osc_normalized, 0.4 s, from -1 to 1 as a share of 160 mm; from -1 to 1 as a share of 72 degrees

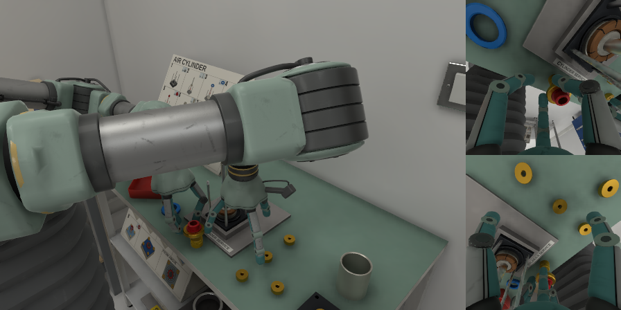R 479 -183 50, 0 -1 -100, -100 -10 0, 142, tips 0 -83 147, 71 41 147, -70 41 147. L 410 -58 45, 1 -22 -98, 89 -45 11, 34, tips 0 25 146, 21 -12 147, -22 -13 147. Base. Camera 81 -571 566, 60 63 -50, 71 -70 -3

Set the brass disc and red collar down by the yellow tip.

[0.006, 0.001, -0.048, 0.000, 0.000, 0.000, -1.00, 0.000, 0.000, 0.000, 0.000, 0.000, 0.000, 0.000, 0.000, 0.000, 0.005, -0.004, -0.047, 0.000, 0.000, 0.000, 0.53, 0.000, 0.000, 0.000, 0.000, 0.000, 0.000, 0.000, 0.000, 0.000, 0.000, 0.000, 0.000]
